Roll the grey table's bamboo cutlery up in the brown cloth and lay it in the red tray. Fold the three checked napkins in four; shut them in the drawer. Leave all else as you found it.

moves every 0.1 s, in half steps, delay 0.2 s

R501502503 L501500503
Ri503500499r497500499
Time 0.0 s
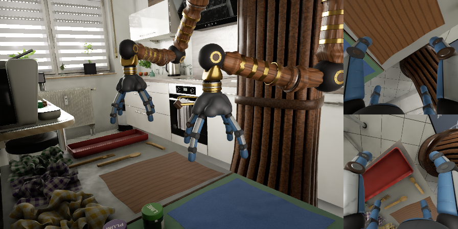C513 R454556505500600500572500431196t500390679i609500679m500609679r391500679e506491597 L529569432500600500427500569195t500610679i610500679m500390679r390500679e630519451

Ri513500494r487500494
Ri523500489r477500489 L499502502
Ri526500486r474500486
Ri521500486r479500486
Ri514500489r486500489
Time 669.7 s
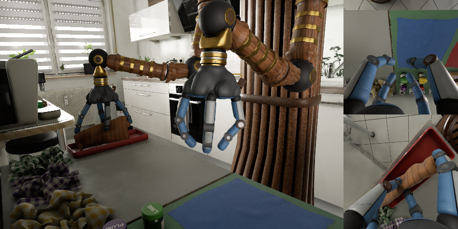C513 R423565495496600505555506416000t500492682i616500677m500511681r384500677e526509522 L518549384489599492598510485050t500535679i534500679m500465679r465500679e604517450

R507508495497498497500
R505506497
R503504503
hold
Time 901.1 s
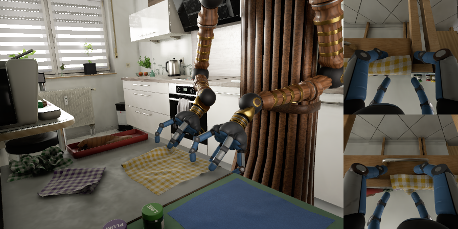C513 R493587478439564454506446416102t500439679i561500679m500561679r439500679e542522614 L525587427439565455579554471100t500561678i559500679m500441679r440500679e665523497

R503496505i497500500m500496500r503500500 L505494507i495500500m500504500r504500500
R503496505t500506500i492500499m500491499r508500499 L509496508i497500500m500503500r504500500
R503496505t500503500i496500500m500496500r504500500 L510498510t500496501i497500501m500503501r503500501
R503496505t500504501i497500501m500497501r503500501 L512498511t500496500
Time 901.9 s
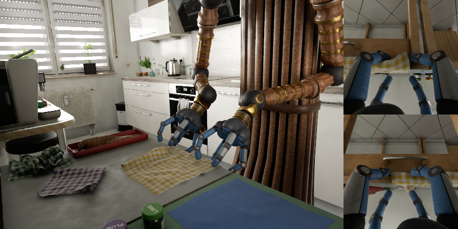C513 R494584479439564454506446416081t500449679i550500678m500550678r450500678e542522615 L529585430439565455579554471082t500551679i550500679m500449679r449500679e669521499

R503496505t500503500i498500501m500498501r502500501 L507496508t500495500i495500500m500505500r505500500
R503498505t500505500i496500500m500496500r504500500 L505496507
R503498505t500503499m500497499 L505498507t500495500i495500500m500505500r505500500
R505498505t500506498i491500497m500491497r508500497 L505498505t500495500i495500500m500505500r505500500
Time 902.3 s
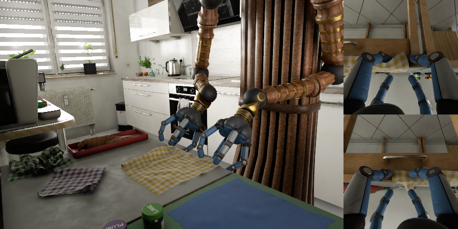C513 R494583479439564454506446416071t500454679i545500679m500544679r455500679e543521616 L530583431439565455579554471072t500546679i545500679m500454679r454500679e670520500

R505500505t500503500i497500500m500497500r503500500 L505498505t500495500i495500500m500505500r505500500
R503500505t500502501i497500501m500498501r502500501 L505498505t500495500i495500500m500505500r505500500
R503498505t500502502i499500502m500499502r501500502 L503498505t500498499i497500499m500502499r502500499
R503498505t500504501i497500501m500497501r503500501 L503498505t500495498i492500497m500508497r508500497
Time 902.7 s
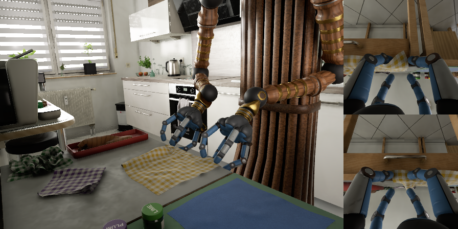C513 R495583480439564454506446416060t500459678i539500678m500539677r461500677e543521616 L531582432439565455579554471060t500540679i540500679m500460679r460500679e671520501

R503498505t500505500i495500500m500496500r504500500 L505500507t500496500i496500500m500504500r504500500
R503498505t500506500i494500500m500495500r505500500 L505500507
R503500505t500506500i494500500m500495500r505500500e492506488 L503498505t500498502i498500502m500501502r501500502
R503500505t500505500i495500500m500495500r505500500 L503498505t500496501i496500501m500503501r503500501
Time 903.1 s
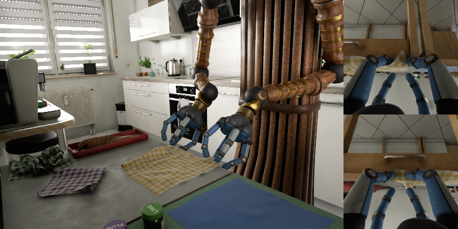C513 R496582480439564454506446416051t500465679i535500679m500535679r464500679e543521617 L532582433439565455579554471049t500535678i534500678m500465678r465500678e673519502

R503500505t500506500i494500500m500495500r505500500 L505500505t500495500i495500500m500504500r504500500
R505500505t500505500i495500500m500495500r505500500 L505500505t500494500i494500500m500505500r505500500
R505500505t500506500i494500500m500495500r505500500 L503500505t500494500i494500500m500505500r505500500
R503500505m500495500r505500500 L503500507t500495500i494500500m500505500r505500500
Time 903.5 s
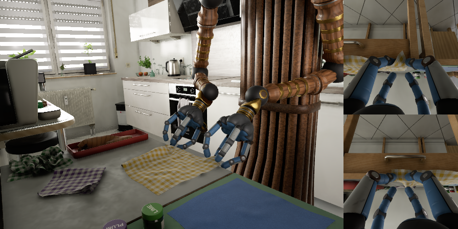C513 R497581481439564454506446416038t500472679i528500679m500529679r470500679e542520618 L533581433439565455579554471040t500529679i529500679m500469679r469500679e673518502

R503500505t500505500i494500500m500495500r505500500 L505500505t500494500i494500500m500506500r506500500
R503500505m500495500r506500500 L505500505i495500500m500506500r506500500
R503500505t500505500i494500500m500495500r506500500 L505500505t500494500i494500500m500506500r506500500
R503502505m500494500r506500500 L505500505m500506500r506500500
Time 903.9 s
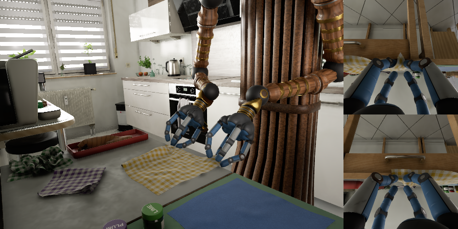C513 R497581481439564454506446416027t500477679i523500679m500524679r475500679e542520618 L534581434439565455579554471029t500523679i523500680m500475679r475500679e674518502

R503502505t500504498i494500497m500495497r505500497 L503500505t500496498i494500497m500505498r505500498
R505502505t500508496i488500494m500489494r511500494 L503502507t500492496i487500494m500512494r512500494
R505502505t500505500i495500500m500496500r505500500 L503502507t500488493i482500490m500517490r517500490
Rt500502501i499500502m500500502r500500502 L505502505t500489495i485500492m500515492r515500492
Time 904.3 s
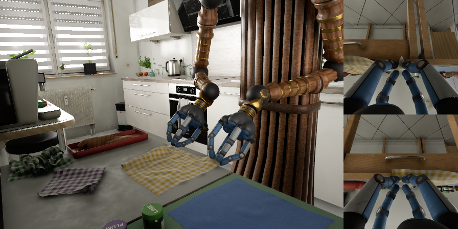C513 R498581482439564454506446416015t500483678i516500678m500517677r482500678e542520619 L534581434439565455579554471016t500517678i517500678m500482678r482500678e675517503

R503502505t500501502i499500502m500501503r500500503 Lt500492496r509500495
R505502505t500504501i496500501m500497501r503500501 L503502505m501511494
Rt500505500i495500500r504500500 L503502505
R501502504t500506500i494500500m500495500r506500500
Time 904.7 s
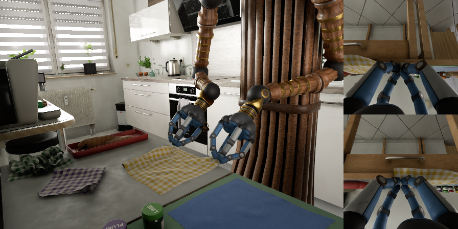C513 R499581482439564454506446416009t500486679i512500679m500515679r485500679e542520619 L535581435439565455579554471005t500512676i512500676m499488675r491500673e675517504

Rt500506499m500494500r506500500 L501500504i487500492
Rm500493499r507500499
Rt500506497i492499496m500494497r506500497
Rt500508496i491499495m500492495r508500495
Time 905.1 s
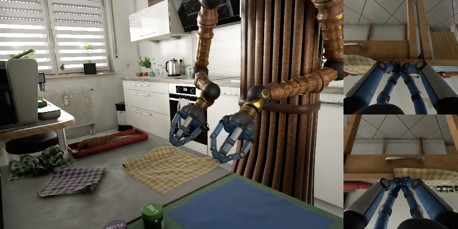C513 R499581483439564454506446416005t500489681i511501681m500513681r488500681e542519619 L535581435439565455579554471005t500512676i512500676m499488675r491500673e676516504

hold
R502502502t500508496i490499495m500491496r509500496
Rt500506496i492500495m500493496r508500496
R503502505t500492500i507500500m500507500r493500500
R505502505t500464504i535500502m500527502r466500502
R507502506t500450499i554500501m500545501r448500501
R507502508t500461498i547500498m500543498r463500498
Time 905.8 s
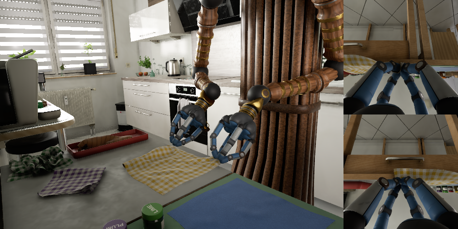C513 R499581483439564454506446416011t500485681i513501680m500515680r486501680e542519619 L535581435439565455579554471005t500512676i512500676m499488675r491500673e676516504

R505502507t500480495i526500496m500529497r474500496
R505502505t500492498
R505502505i502499499r493499499
R505502505
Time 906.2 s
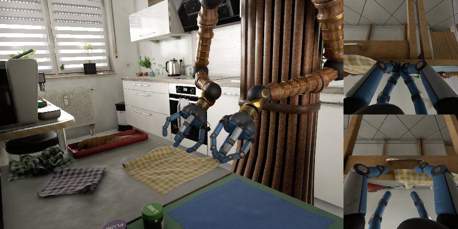C513 R501581484439564454506446416105t500438679i563501679m500562679r439501679e543519620 L535581435439565455579554471005t500512676i512500676m499488675r491500673e676516504

R505502505
R505502505
R505502505
hold
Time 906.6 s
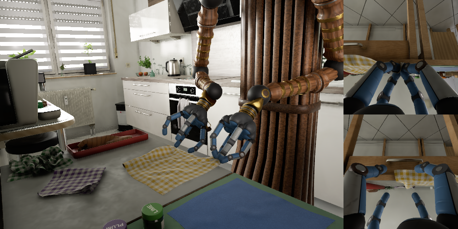C513 R501581484439564454506446416108t500436679i564500679m500564679r436500679e543519621 L535581435439565455579554471005t500512676i512500676m499488675r491500673e676516504

R501502504
R503502505
R503504505
hold
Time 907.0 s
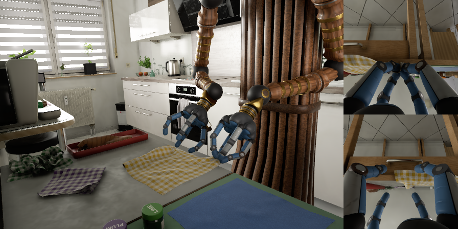C513 R502582485439564454506446416109t500436679i564500679m500564679r436500679e543518621 L535581435439565455579554471005t500512676i512500676m499488675r491500673e676516504

R502506502
R503508503
R503508505
R501508504
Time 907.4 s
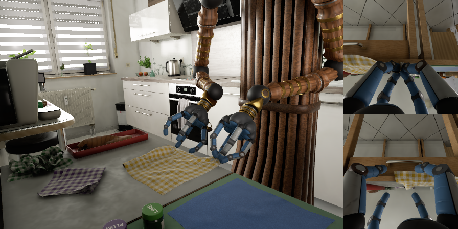C513 R503582485439564454506446416109t500436679i564500679m500564679r436500679e543518621 L535581435439565455579554471005t500512676i512500676m499488675r491500673e676516504

R501508504
R502508502
R502508502
R502508502
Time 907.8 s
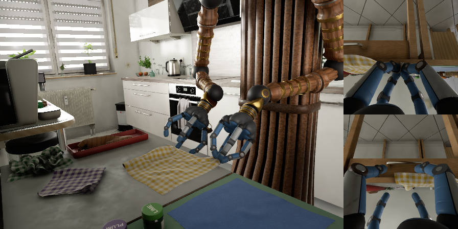C513 R503584485438564454506446416109t500436679i564500679m500564679r436500679e544518621 L535581435439565455579554471005t500512676i512500676m499488675r491500673e676516504

R502508502
R502506502
R500506502
R500506502
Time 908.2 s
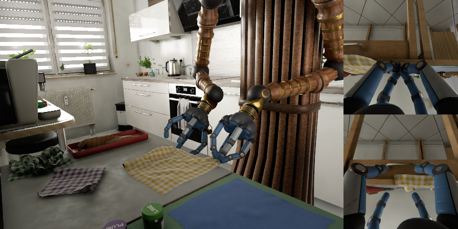C513 R503585485438564454506446416109t500436679i564500679m500564679r436500679e544519621 L535581435439565455579554471005t500512676i512500676m499488675r491500673e676516504

R500506502e493508486
R500506502e493508484
R500508502e497508485
R498508502
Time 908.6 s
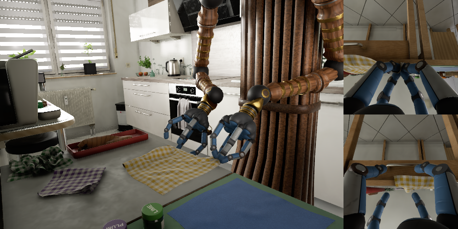C513 R503586485439564454506446416109t500436679i564500679m500564679r436500679e543519621 L535581435439565455579554471005t500512676i512500676m499488675r491500673e676516504

R498506502
R498506500
R495504497
R489502494
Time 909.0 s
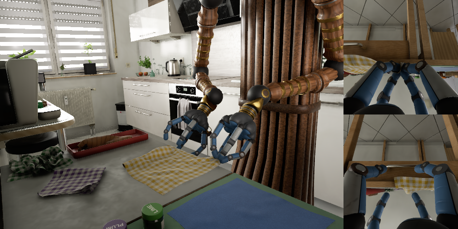C513 R502587485439564454506446416109t500436679i564500679m500564679r436500679e543519620 L535581435439565455579554471005t500512676i512500676m499488675r491500673e676516504

R484502490
R478502487
R477502485
R475502484
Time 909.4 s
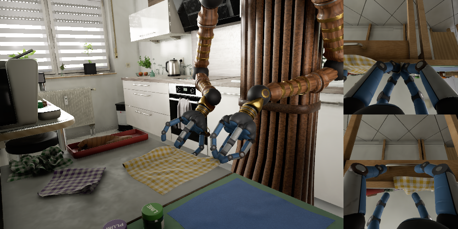C513 R498588482439564454506446416109t500436679i564500679m500564679r436500679e543520618 L535581435439565455579554471005t500512676i512500676m499488675r491500673e676516504

R475502484
R477502485
R483500486e492514472
R484500490e491512474
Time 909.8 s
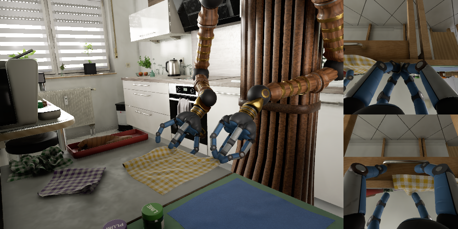C513 R493588478439564454506446416109t500436679i564500679m500564679r436500679e543523614 L535581435439565455579554471005t500512676i512500676m499488675r491500673e676516504

R487502495
R490502498
R496502499 L502502502
hold
